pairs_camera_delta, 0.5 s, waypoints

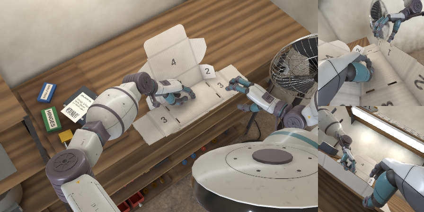R 304 -36 1508, -56 -2 83, -50 -79 -35, 75, tips 21 10 153, 30 105 155, 6 106 154. L 69 -3 1559, 21 61 77, -75 60 -27, 0, tips 44 -96 117, 40 -136 149, 7 -50 80. Base. Camera 2158, 5 -54 -84

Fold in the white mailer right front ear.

R: position x=-12 y=-56 z=+48 rotation rx=-0.5 ry=+3.2 rz=+2.0 grip=+1 thumb thumb_x=+0 thumb_y=+0 thumb_z=+0 index index_x=+0 index_y=-1 index_z=+0 middle middle_x=+0 middle_y=-1 middle_z=+0 | L: position x=-1 y=+7 z=+6 rotation rx=-1.3 ry=-1.3 rz=+1.7 thumb thumb_x=+0 thumb_y=+0 thumb_z=+1 index index_x=-1 index_y=+12 index_z=+4 middle middle_x=+0 middle_y=+0 middle_z=+0 | base forward=+0 left=+0 turn_left=+0.0
